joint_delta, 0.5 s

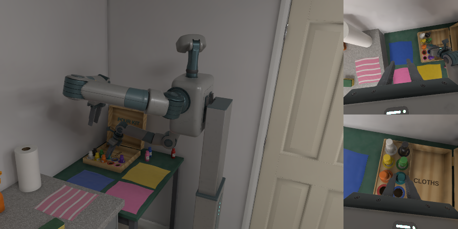R joints 18 -2 -10 86 -4 -78 11, 672 -161 65, 42 -1 -91, -1 -100 0, 30. L joints 103 33 -103 117 -98 78 -96, 591 125 431, 26 0 -97, -1 -100 0, 42. Torso joints 940. Base. Camera -364 1467 1073, 31 -89 -34, -93 -35 6

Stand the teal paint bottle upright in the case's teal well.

R499499499495499505501512 L500500500500500500500500 B500500500
